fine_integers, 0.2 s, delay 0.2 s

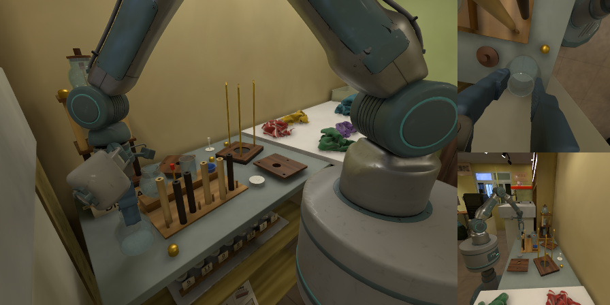R 200 516 140, -6 1 -100, -95 -30 5, 44. Base. Camera -227 411 453, 87 -27 -41, -32 -95 -6
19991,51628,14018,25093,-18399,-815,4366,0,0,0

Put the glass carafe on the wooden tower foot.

28626,50838,21981,24584,-20700,-1466,3200,5,4,1
